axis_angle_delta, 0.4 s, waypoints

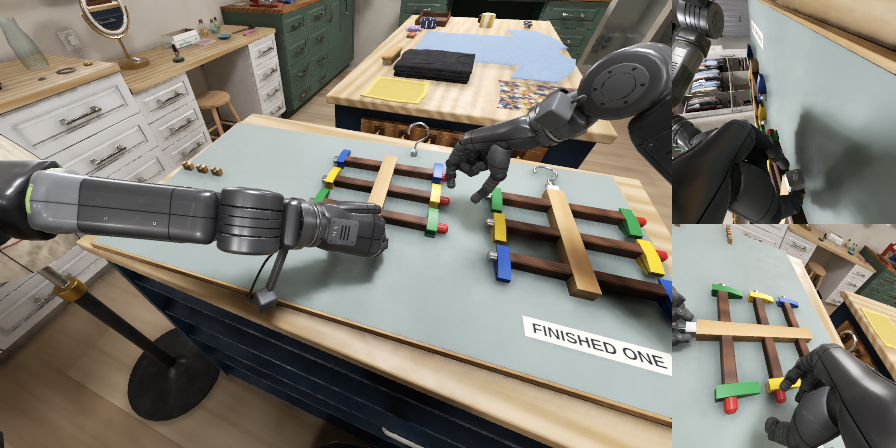R 560 -150 87, -11 10 -99, 73 69 -1, 20, tips 15 23 124, 15 71 125, 6 43 74, -10 41 65, -22 40 59. L 481 13 36, 76 -14 -64, 18 98 -1, 16, tips 16 -25 124, 15 -68 125, 7 -44 65, -10 -42 57, -22 -41 52. Base. Camera 158 12 391, 69 11 -72, 14 -99 -2

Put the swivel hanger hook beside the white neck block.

right position: 4.4 1.2 0.1; rotation: 0.20 0.11 -0.98 26.8; gripper: 2.0; thumb: 0.0 0.0 0.0; index: 0.0 0.0 0.0; middle: 0.0 0.0 -0.1; ring: 0.0 0.0 0.0; little: 0.0 0.0 0.0
left position: 1.5 2.8 3.5; rotation: 0.21 0.98 -0.01 9.4; gripper: 2.4; thumb: 0.0 0.5 0.0; index: 0.0 -0.6 0.1; middle: -0.1 0.1 0.9; ring: 0.0 0.1 0.5; little: 0.0 0.1 0.5
base: 0.0 0.0 0.0
